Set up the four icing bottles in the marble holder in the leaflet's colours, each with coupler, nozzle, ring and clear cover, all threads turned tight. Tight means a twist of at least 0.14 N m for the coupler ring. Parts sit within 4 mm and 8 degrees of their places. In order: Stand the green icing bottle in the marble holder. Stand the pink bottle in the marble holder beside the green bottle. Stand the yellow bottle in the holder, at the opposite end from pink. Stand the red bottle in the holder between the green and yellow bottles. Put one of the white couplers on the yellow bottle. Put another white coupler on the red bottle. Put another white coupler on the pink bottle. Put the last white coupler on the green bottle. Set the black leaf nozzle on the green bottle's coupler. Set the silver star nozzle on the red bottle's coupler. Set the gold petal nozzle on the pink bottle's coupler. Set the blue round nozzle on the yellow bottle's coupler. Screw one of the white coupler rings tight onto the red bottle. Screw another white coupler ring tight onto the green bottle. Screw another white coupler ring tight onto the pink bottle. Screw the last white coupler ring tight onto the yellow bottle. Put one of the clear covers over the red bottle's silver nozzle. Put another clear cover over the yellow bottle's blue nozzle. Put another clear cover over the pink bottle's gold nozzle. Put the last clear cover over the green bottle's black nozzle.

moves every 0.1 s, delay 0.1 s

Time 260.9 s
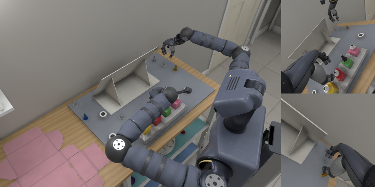C548 R543732550500600499435501576032t515523624i524571625m506571625r490540566l478539559e636697504 L525728441500600506533506406040t515481625i524426625m507426625r490459565l478461559e483685354

R481502550501512500500 L472496462499493500500
R479506549501513500500 L472496462499493500500
R479515545501514500500e451484507 L472497462499492500500
R479523541501514500500 L471497463499492500500
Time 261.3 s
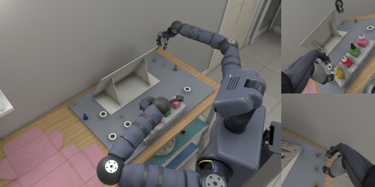C548 R535734572500600499450501587032t515523624i524571625m506571625r490540566l478539559e619689509 L513726425499600505543505410040t515480625i524426625m507426625r490459566l478461560e478685335

R482530534502511501500 L471496463498493499500
R485537525502509501500 L472496462498493499500
R488540516501507500500 L472496462499492500500
R491539508501505500500 L472496463499492500500e508500454
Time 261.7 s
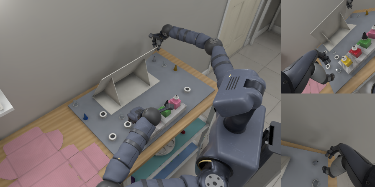C548 R528749585500600499465501594032t515523624i524571625m506571625r490540566l478539559e599689509 L500724408499600504553503416040t515480625i524426625m507426625r490459566l478461560e478686315

R493530503501504501500 L472496462499492500500
R496519501501503501500 L472496462499492500500
R498509500 L472496462499493500500
L472496462499493500500
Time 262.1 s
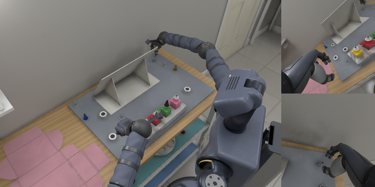C548 R526760587500600500470500595032t515523624i524571625m506571625r490540566l478539559e591695509 L487723389499600502564502423040t515480625i524426625m507426625r490459566l478461560e485688290

L472496463499492500500
L472496463499492500500
L471496462499492500500
L471496462499492500500e522503469
